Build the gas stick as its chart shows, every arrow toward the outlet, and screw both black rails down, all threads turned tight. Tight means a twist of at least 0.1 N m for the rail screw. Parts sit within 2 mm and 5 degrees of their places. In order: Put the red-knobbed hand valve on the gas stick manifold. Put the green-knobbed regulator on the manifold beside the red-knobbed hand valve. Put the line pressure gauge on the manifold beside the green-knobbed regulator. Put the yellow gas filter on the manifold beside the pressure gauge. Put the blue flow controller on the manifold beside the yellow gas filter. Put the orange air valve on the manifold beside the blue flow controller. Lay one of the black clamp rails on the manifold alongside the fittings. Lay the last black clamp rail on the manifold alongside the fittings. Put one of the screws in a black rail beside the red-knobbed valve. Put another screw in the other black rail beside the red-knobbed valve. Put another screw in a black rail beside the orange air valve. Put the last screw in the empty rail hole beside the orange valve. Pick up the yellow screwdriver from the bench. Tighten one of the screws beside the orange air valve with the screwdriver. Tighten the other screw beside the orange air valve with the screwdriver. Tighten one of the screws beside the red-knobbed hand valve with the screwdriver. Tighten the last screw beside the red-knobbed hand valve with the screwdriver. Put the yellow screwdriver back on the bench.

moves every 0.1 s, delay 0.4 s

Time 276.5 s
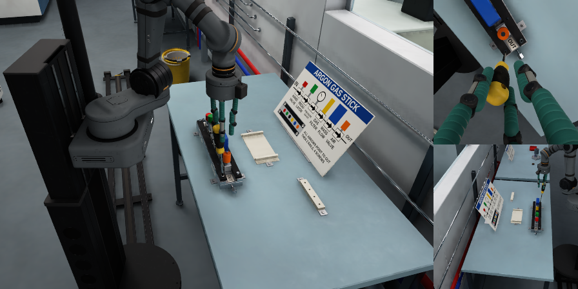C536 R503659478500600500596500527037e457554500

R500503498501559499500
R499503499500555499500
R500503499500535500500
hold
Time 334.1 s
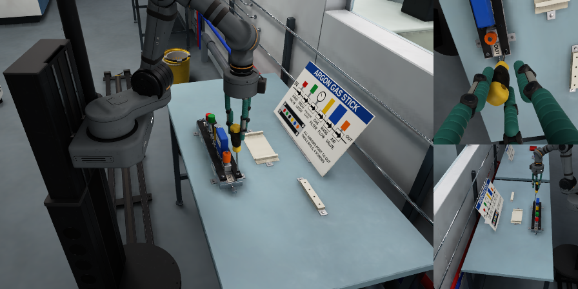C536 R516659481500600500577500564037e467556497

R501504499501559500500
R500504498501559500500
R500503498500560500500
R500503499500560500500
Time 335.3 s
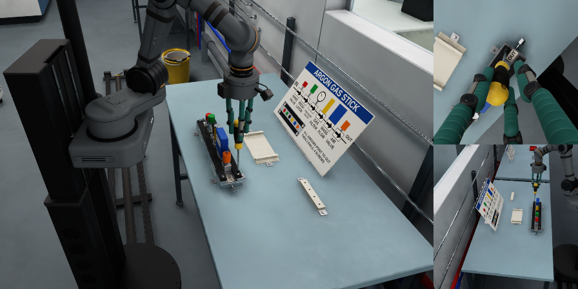C536 R516660480500600501505501400037e467558499

R500496499500494500500
R500496499499473500500
R500498500499452500500
R500500501500443500500
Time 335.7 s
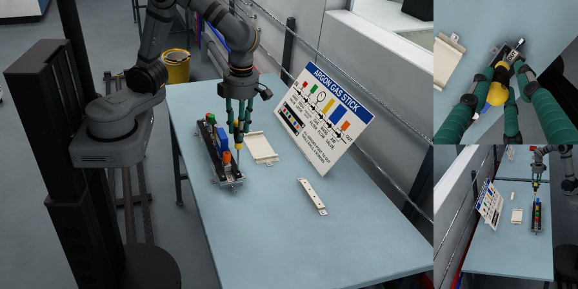C536 R516660480500600501505501400037e467558499

R501500501500442500500e500501501
R500500500499441500500
R499499501499441500500
R499500501500442500500
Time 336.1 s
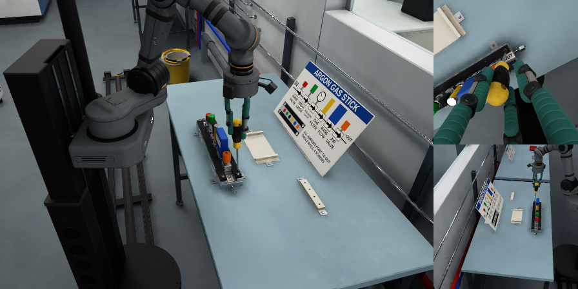C536 R516658480500600500553500415037e466557499

R500500500500442500500
R500500500500441500500
R499500500500441501500
R499500500499442501500
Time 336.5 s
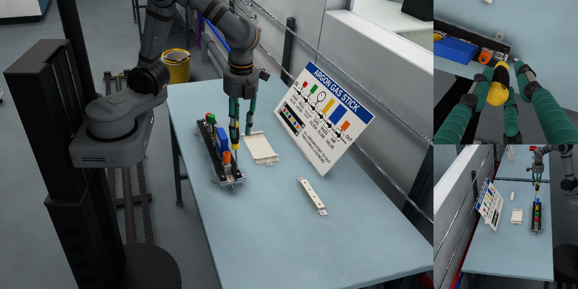C536 R516658481500600500599500488037e466557499

R500500499499442500500
R499500499500441500500
R499500500500441500500
R500500500500442501500
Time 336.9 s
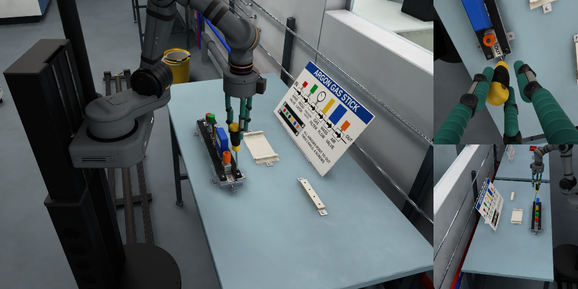C536 R515658481500600500571500570037e466556498

R500500500500442501500
R500500499500441500500
R500500499500441500500e499499498
R500500500499442500500
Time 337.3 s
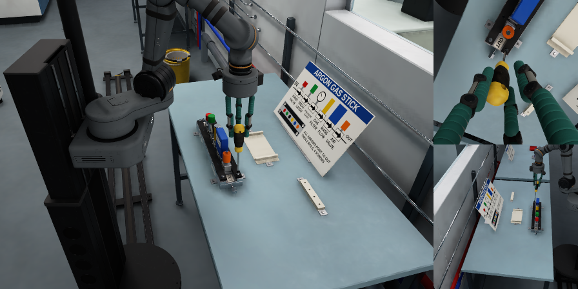C536 R515658481501600500490501599037e465555496

R500500500499442500500
R500500499499441500500
R501500499500447500500
R501499500500469500500
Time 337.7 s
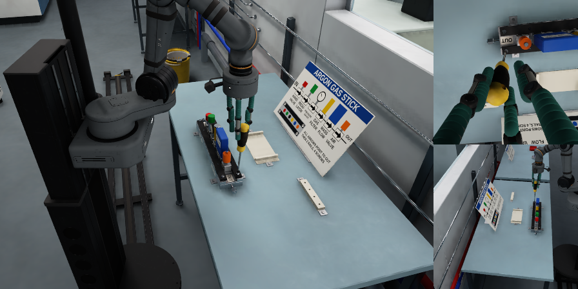C536 R515658480500600500416500554037e465555494

R500499500500490500500
hold
hold
hold
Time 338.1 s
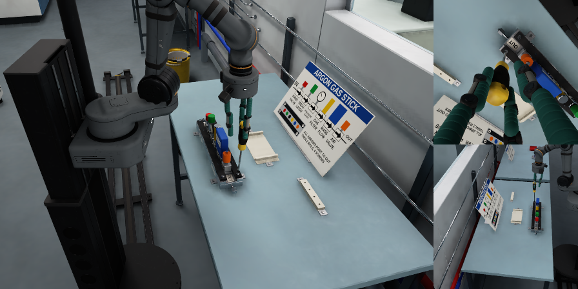C536 R515658480500600500403500477037e465554491

hold
hold
hold
R500500500
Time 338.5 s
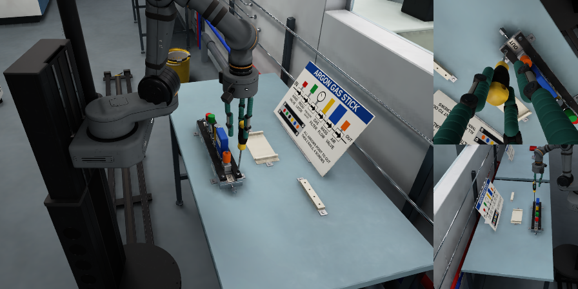C536 R515658480500600500404500474037e465554491

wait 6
R500502501
R500504502
R499505502
R499504500500502500500
R500504500500513500500
R500504500500524501500
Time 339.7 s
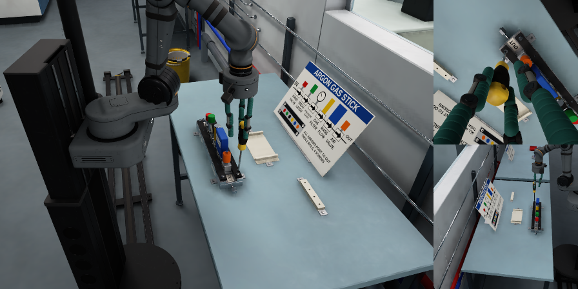C536 R515659480500600500403500474037e465554491

R500504500500529501500
R499504500500531500500
R499504500500531500500
R500504500500531501500
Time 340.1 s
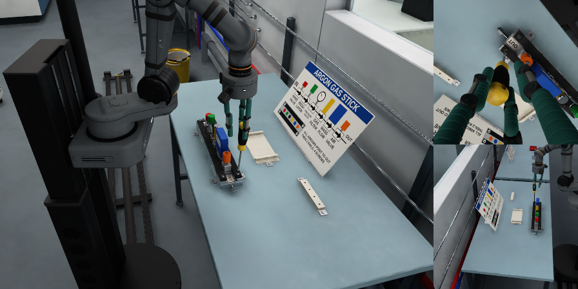C536 R515659481501600500401501487037e465554491

R500504500501531501500
R500504500500531501500
R499504500500532501500
R499504500500531500500
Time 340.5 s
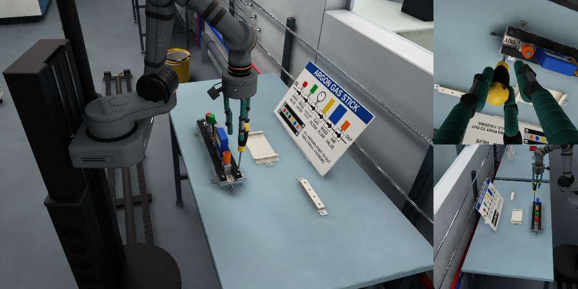C536 R515659481501600500405501533037e465555493

R499504500500531501500
R500503500500531501500
R500503500500531501500
R499503500500531501500
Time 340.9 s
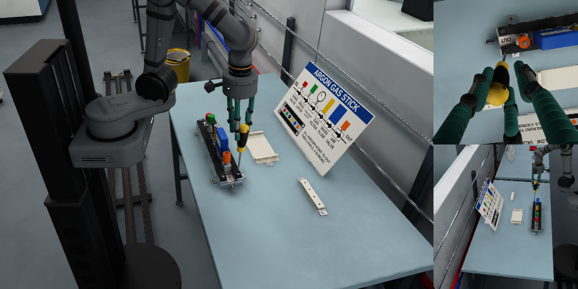C536 R515659481501600500431501572037e466555494

R499503500500531500500
R499503500500531500500
R500503500500531501500
R500503500500531501500
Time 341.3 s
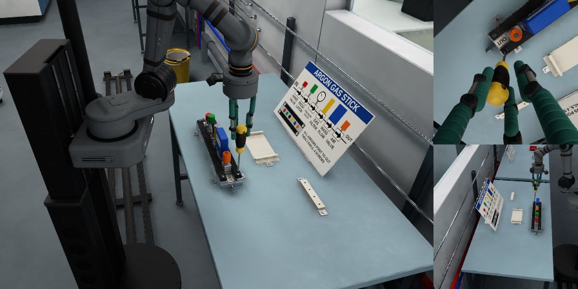C536 R515659481500600500470500596037e466555495

R500503500501532501500
R499503500500531500500
R499503501500531500500
R500503501500530501500
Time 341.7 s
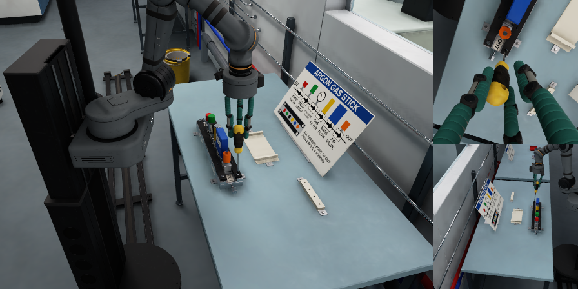C536 R515660481500600500517500599037e466555496

R501500500500497500500
hold
hold
hold
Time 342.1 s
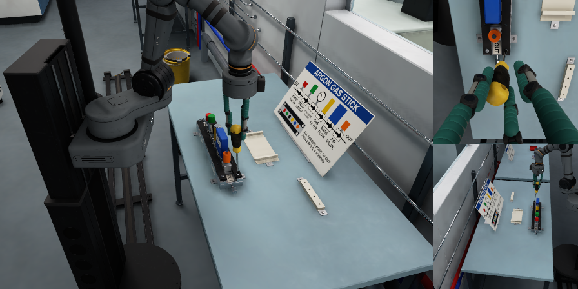C536 R515660481501600499559500581037e466556497

hold
hold
hold
hold
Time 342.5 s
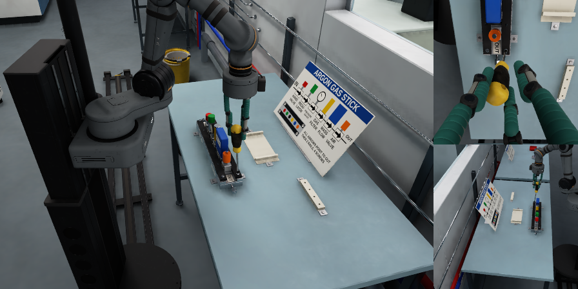C536 R515660481501600500552500585037e466556497

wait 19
R500490500
R499477500
R498462500
R499451501500499500500
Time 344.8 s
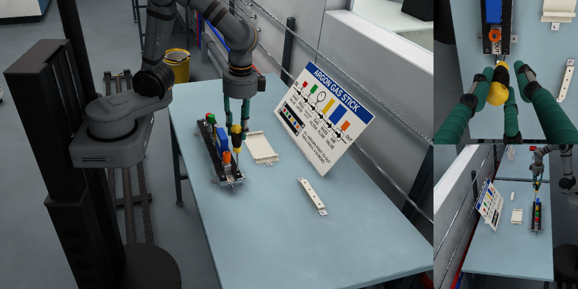C536 R515660481501600500552500585037e466556497

R498447507500493501500
R496450515500484501500
R493466527500470501500
R490484536500459501500
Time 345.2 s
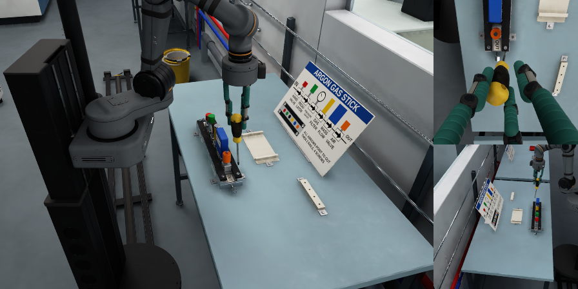C536 R515647481501600499552500586037e461555498

R489497540500455501500
R489504540500455501500
R490507539500455500500
R490508539500455500500e493500508
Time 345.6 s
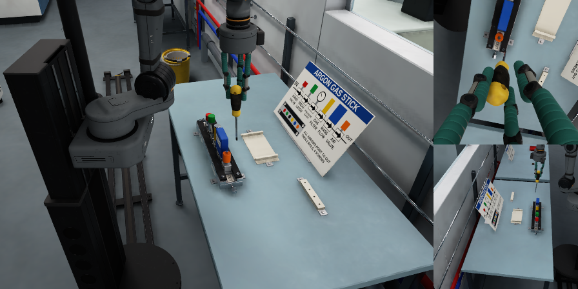C536 R513629489501600499520500598037e455554499

R490507540500455501500
R490507540500455500500
R490507539501455500500
R490507538501455500500
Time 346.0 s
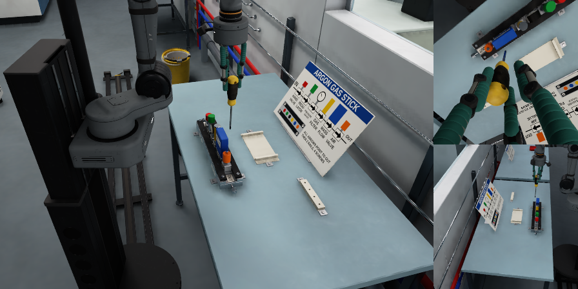C536 R509631507501600499453501588037e449554502

R490507539500455500500
R490507540500455501500
R491507540501455500500
R491507539501455500500e507501514
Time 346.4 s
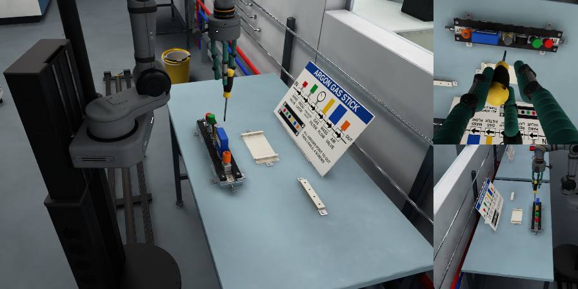C536 R505634525501600499407501537037e448554504

R491506539501455500500e507502517
R490507540501455500500
R491513540501455500500
R492520537501458500500
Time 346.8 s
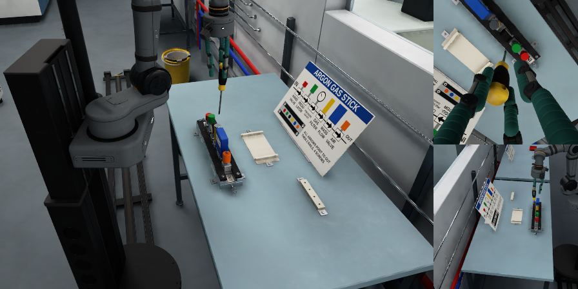C536 R500638542500600499405500469037e452554508

R494527528501469500500
R496532518501480499500
R498527507501491499500
R500519501501498500500
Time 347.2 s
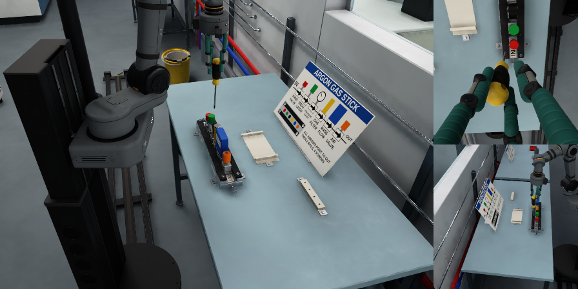C536 R496643560499600499447499415037e456555517

R501509499
R501502499500500500500
hold
hold
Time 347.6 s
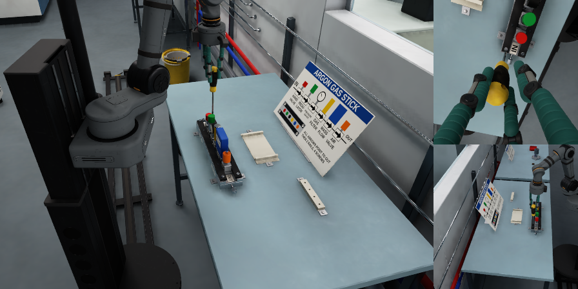C536 R495655567500600500471500404037e460557524

hold
hold
hold
hold
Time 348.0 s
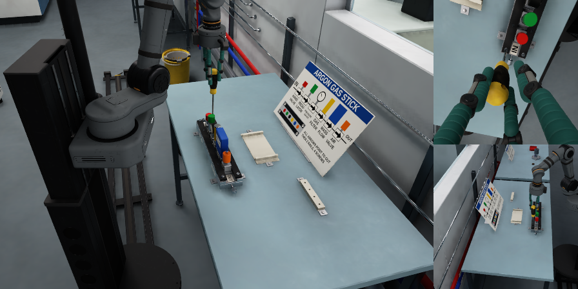C536 R495656567500600500471500404037e461558524

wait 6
R500501500
R500503499
R500505499
R500505499
R500504500
R500503500
R500503500
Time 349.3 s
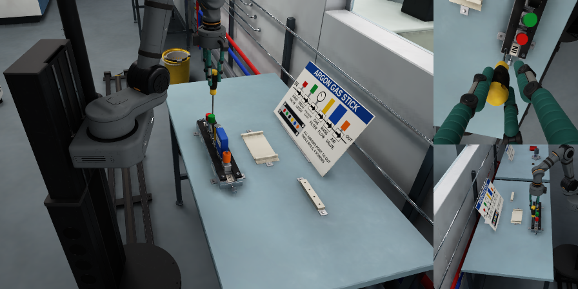C536 R495657566500600500471500404037e461558525

R500500500
hold
hold
hold
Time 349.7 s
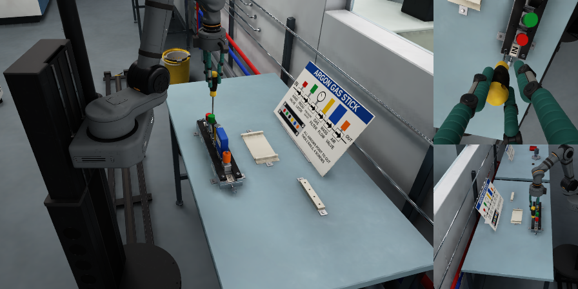C536 R495659566500600500471500404037e461558525

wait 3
R500502500
R500503500500504500500
R500503500500525500500
R500503500500547500500
R501503500500557500500
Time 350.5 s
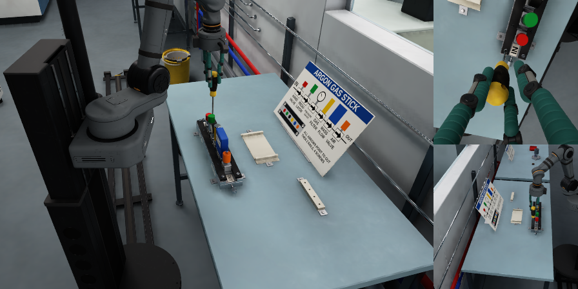C536 R495659566500600500471500404037e461558525

R501503500500559501500
R501503500500559501500
R501503500500559500500
R500503499500559500500
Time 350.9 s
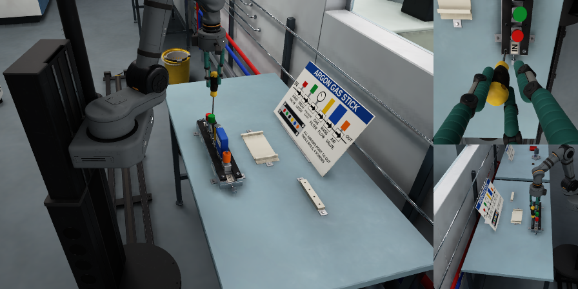C536 R495659566500600500438500421037e460558526

R500503499500559500500
R500503500500559500500e491502508
R501503500499559500500
R500503500499560500500
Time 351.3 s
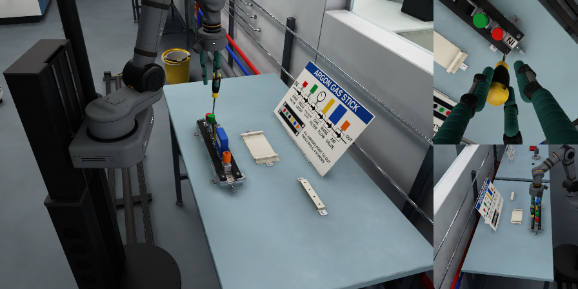C536 R495659566499600500400499499037e458558528

R500503500500560500500
R501503500500559500500
R501503500500559500500
R501503500500559500500
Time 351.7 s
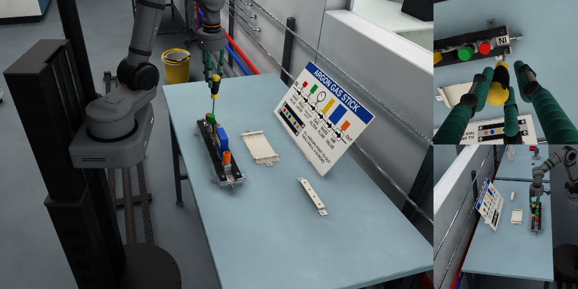C536 R495659566500600500436499577037e455559530

R501503500500559500500
R501503500499559500500
R501503500499559500500
R501503500499559500500
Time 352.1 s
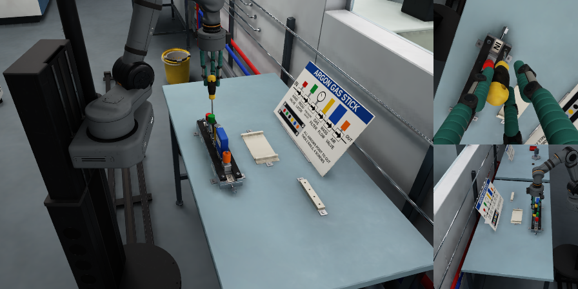C536 R494659566499600500521500598037e453559532

R501503499500560499500
R501503499500560499500
R501503499499555500500
R502503500499534500500
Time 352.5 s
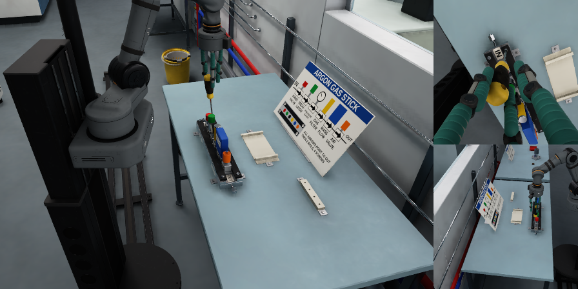C536 R495659566499600500589501546037e452560533

R501503499499512499500
hold
hold
hold
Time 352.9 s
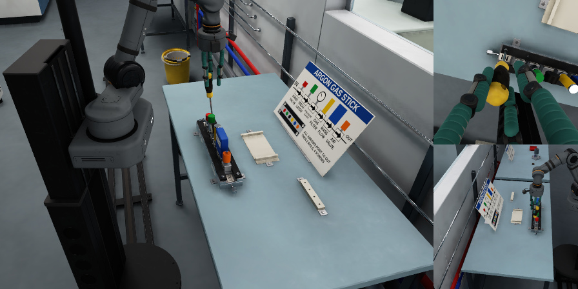C536 R495659566499600501592501461037e451561534

R501499500
R501496500499496499500
R501496499499476499500
R500498499499453499500e500499500
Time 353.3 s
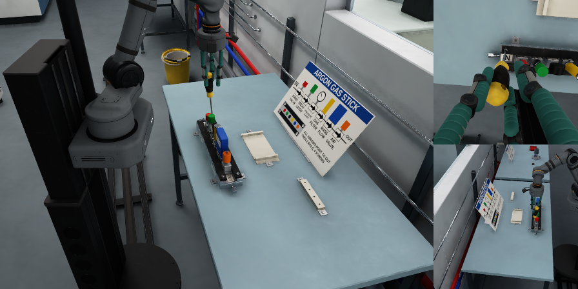C536 R494659566500600501587501452037e450561534

R500499500500443500500
R500500500500442500500
R500500499500442500500
R500500499500442500500
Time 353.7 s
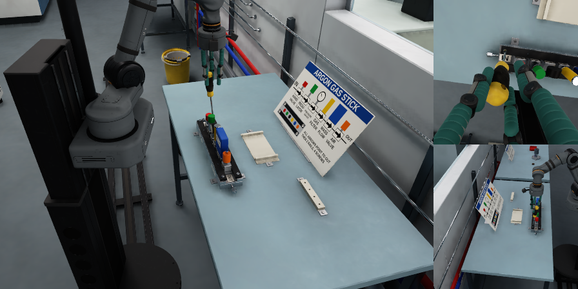C536 R495658566500600500594500466037e450561534

R500500500500442500500
R500500500500441500500
R500500500499441500500e503499498
R500500500500442500500
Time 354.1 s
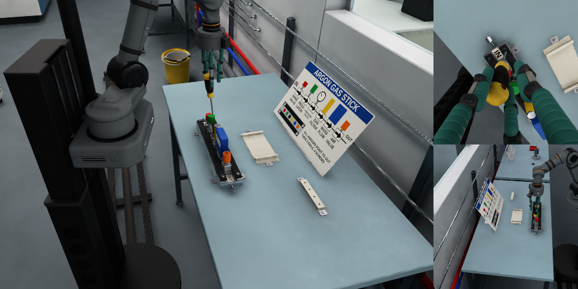C536 R495658566501600500586500551037e451560533

R500500500500442500500
R501500500500441500500
R501499500499441500500
R500500500499442500500
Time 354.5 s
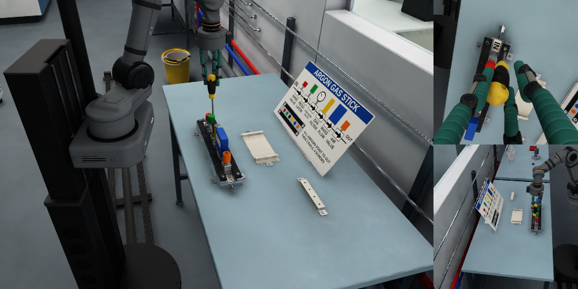C536 R495658566500600500514500599037e453559531

R499500500500442500500
R500500500500442500500e504499496
R501499500500441500500
R500500501500441500500
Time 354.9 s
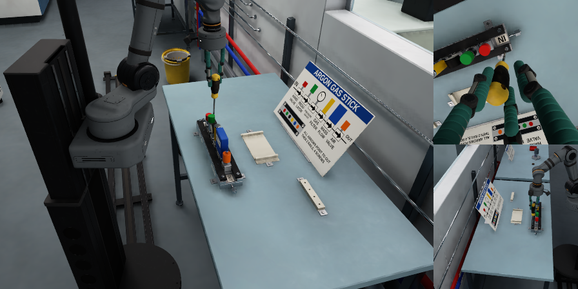C536 R495658566500600500432500573037e455558529

R500500500500442500500
R500500500500442499500
R500500500500441499500
R499500500499445500500
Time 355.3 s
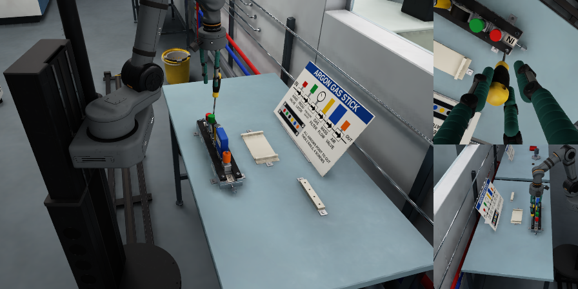C536 R495658566500600500400500492037e458558527

R500500500500467500500e502500500
R500500500500489500500
R499499500
hold
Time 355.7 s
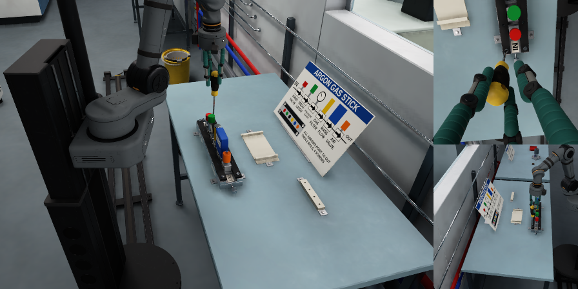C536 R495658566500600500444500417037e461558525

hold
hold
hold
hold
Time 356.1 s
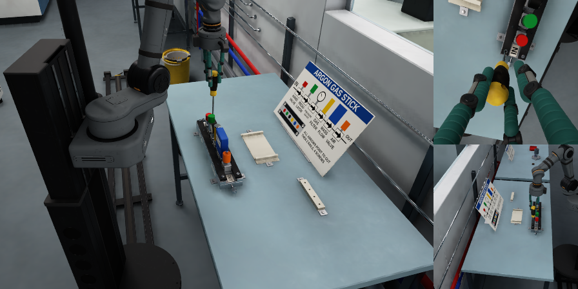C536 R495658566500600500471500404037e461558525

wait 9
R499502501
R499505502
R499505502
R500506501501504500500
R500507501501524501500
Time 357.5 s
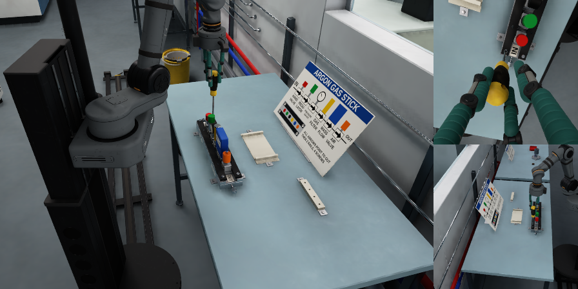C536 R495658566500600500470500405037e461558525

R501504500500547501500
R500504500500557500500
R500504500500559500500
R500504500500559501500
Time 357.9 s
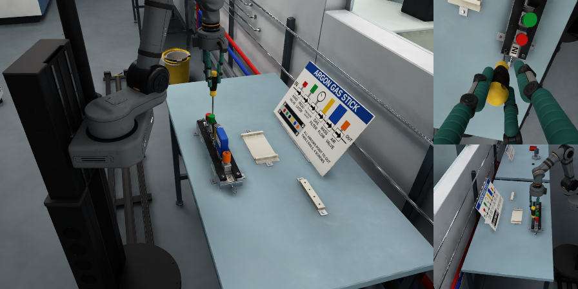C536 R494659566500600500468500405038e461558525

R501504500500559501500
R501504500500559501500
R500504500500559500500e492502507
R500504500500559500500e491502507
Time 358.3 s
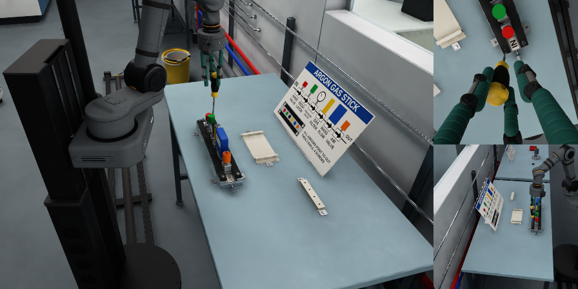C536 R495659566500600500410501456037e459558527

R500504500500559500500e493502506
R500504500501559500500
R500504500501556500500
R500504501500542500500
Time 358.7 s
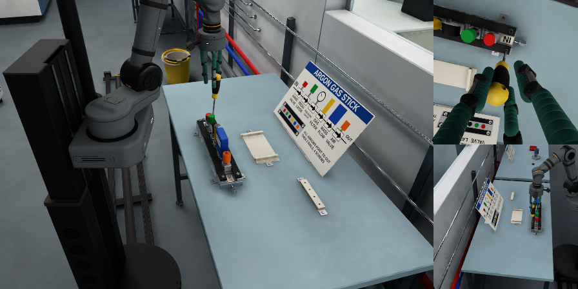C536 R495659566500600500409500542037e457558529

R501504501500528500500
R501504501500522500500
R501504500501520500500
R500504501500519500500
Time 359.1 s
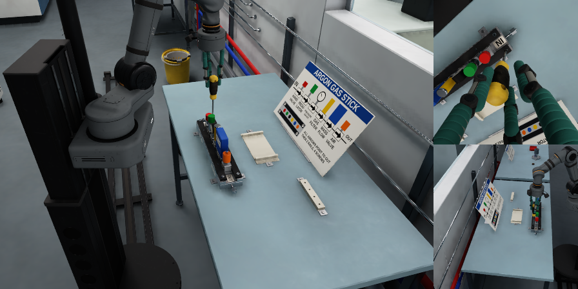C536 R494659566500600500475500597037e454559531

R501504501500522500500
R501504501500536500500
R501504501500551500500
R501504501500558499500
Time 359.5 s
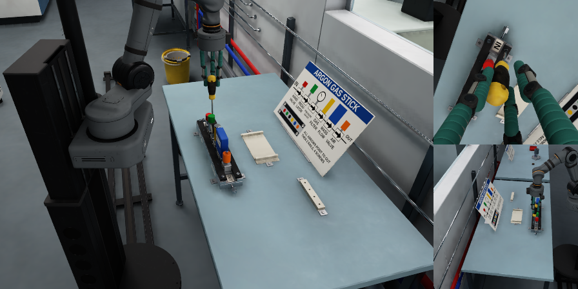C536 R494659566500600500512500599037e454559532

R501504501500559499500
R502504500500559499500
R502504500500559499500
R502504499500559499500
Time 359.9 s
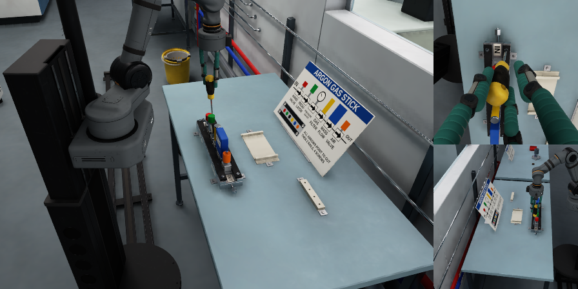C536 R495659566499600500561501579037e453560533

R502504499500555499500
R502504499500535499500
hold
R502504500499502499500
